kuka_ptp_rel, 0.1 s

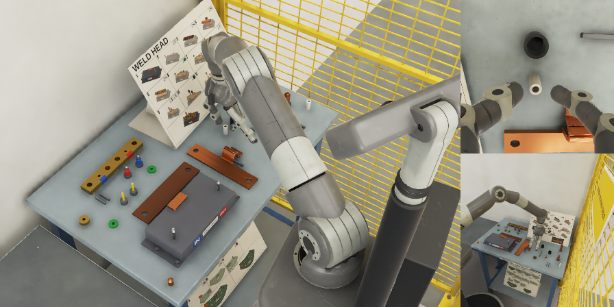R joints 32 59 -19 71 -2 66 119, 540 -457 51, -8 1 -100, -99 15 8, 30, tips 0 -28 176, 30 124 157, 0 25 178, -30 124 157. Torso joints 831. Camera -68 748 1446, 29 -59 -75, -90 -44 0

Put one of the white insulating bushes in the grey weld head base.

PTP_REL {A1 0.02, A2 0.39, A3 0.04, A4 -0.05, A5 0.26, A6 -0.42, A7 0.10}
GRIP(29.9)
